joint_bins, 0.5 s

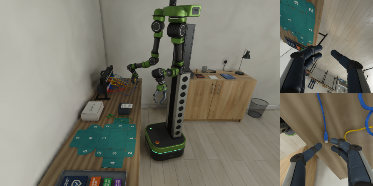R joints 39 -1 76 -2 -112 3, 303 -417 851, 0 -8 -100, 77 -64 5, 22, tips 0 -20 146, 12 19 147, -12 19 146. L joints 33 -23 128 -28 -111 -35, 282 427 1050, 33 34 -88, -94 6 -33, 22, tips 0 20 146, 12 -19 147, -12 -19 147. Torso joints 836. Base. Camera 691 1462 1706, -21 -86 -46, -97 24 -1

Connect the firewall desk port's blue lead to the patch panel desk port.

129 129 127 128 128 129 44 128 128 128 128 128 128 128 128 128 128 128 128 128 128 128 44 128 128 128 128 128 128 128 128 128 128 128 128 128
